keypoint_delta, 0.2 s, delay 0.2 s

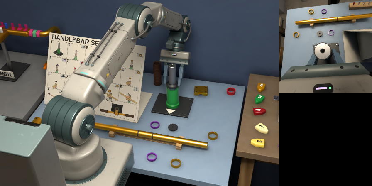R 70 956 1247, -15 85 -51, -95 1 30, 45. Base. Camera 1860, -4 63 78, 100 6 0

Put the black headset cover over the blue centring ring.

R500502500521502496481502508 B500500500
